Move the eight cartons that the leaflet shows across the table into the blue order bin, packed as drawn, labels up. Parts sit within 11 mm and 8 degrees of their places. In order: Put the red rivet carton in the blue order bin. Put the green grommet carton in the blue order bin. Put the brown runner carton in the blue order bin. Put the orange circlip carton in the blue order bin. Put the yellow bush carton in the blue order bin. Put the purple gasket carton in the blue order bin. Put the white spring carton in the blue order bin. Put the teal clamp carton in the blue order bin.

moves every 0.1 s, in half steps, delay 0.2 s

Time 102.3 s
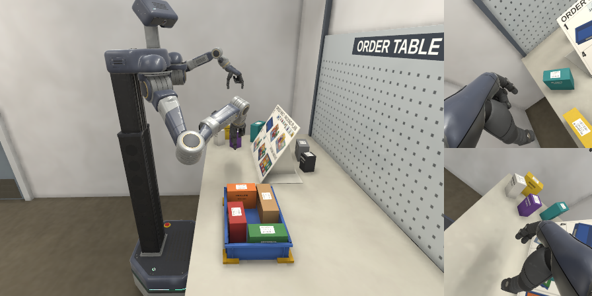C523 R513610521500600499500501600078t515500625i523593626m506593625r490540566l479539560e473579436 L521563642500600500400500505052t515499624i515408626m506456574r490460566l479460559e424538664

R497500620e570490583
R497498620e563488590
R497498620e555486596
R497498620e548480600
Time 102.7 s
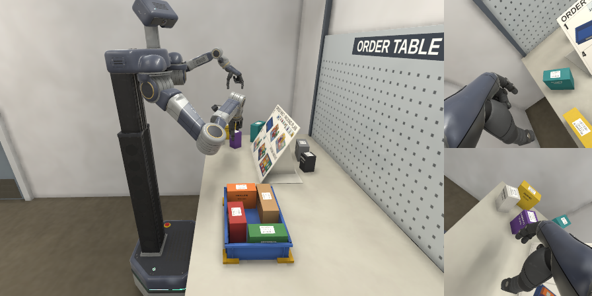C523 R512610549500600499500501600078t515500625i523593626m506593625r490540566l479539560e490578453 L521563642500600500400500505052t515499624i515408626m506456574r490460566l479460559e424538664

R497498620503500500500e538480604
R498498619e526478607
R498496619e518474610
R497498620e508472614
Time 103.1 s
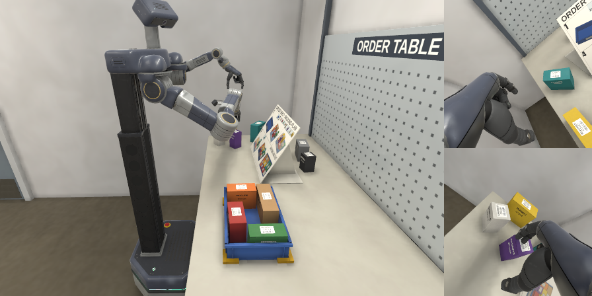C523 R511610576500600499499501600078t515500625i523593626m506593625r490540566l479539560e501574476 L521563642500600500400500505052t515499624i515408626m506456574r490460566l479460559e424538664

R498500619e495474616
R497502612e484474610
R498504602e475474602
R499506583
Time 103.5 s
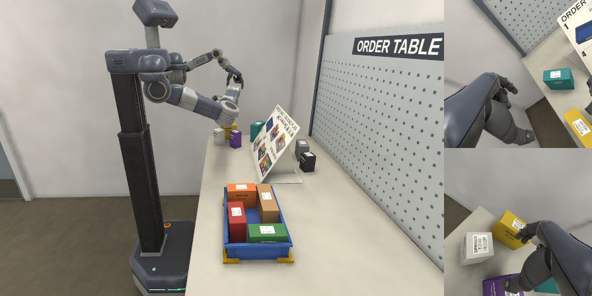C523 R510610604499600499499501600078t515500625i523593626m506593625r490540566l479539560e503567501 L521563642500600500400500505052t515499624i515408626m506456574r490460566l479460559e424538664

R501510565
R503514542
R503516523
R501510507
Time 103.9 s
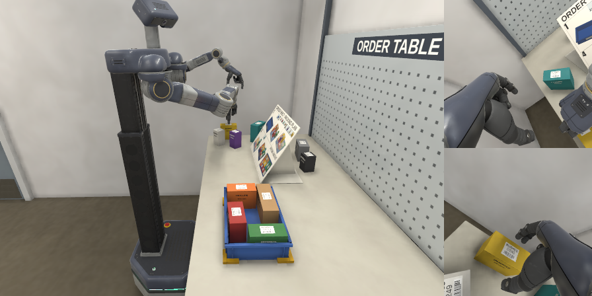C523 R509612623499600499499501600078t515500625i523593626m506593625r490540566l479539560e496563521 L521563642500600500400500505052t515499624i515408626m506456574r490460566l479460559e424538664

R500502500501500499500
hold
hold
hold
